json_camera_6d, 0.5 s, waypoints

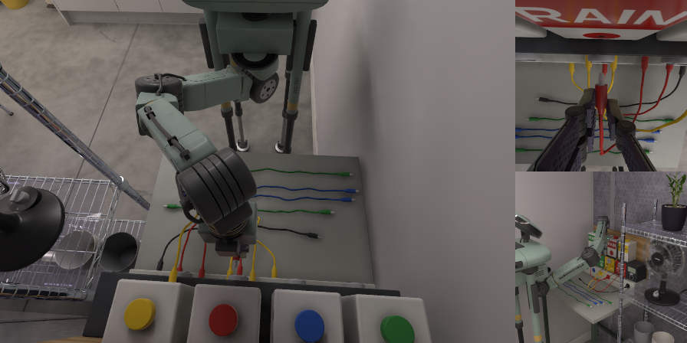R -40 141 523, 2 51 86, -100 -2 4, 12. Base. Camera 802, -2 -45 -89
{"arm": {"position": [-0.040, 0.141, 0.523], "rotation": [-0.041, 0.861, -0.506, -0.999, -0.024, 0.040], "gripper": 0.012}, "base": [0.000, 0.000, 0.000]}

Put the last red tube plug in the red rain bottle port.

{"arm": {"position": [-0.041, 0.168, 0.520], "rotation": [-0.046, 0.857, -0.513, -0.999, -0.029, 0.040], "gripper": 0.000}, "base": [0.000, 0.000, 0.000]}
